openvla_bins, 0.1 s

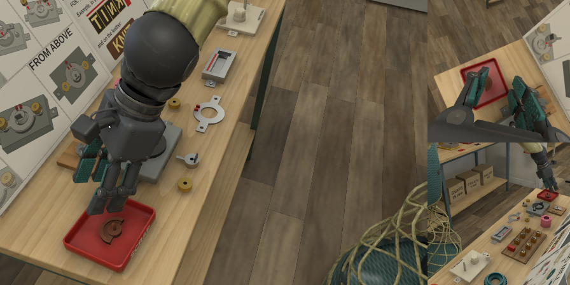R -164 65 586, -45 75 49, -50 -66 55, 50. Camera 567, 8 -68 -73

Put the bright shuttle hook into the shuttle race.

122 117 137 129 119 119 114
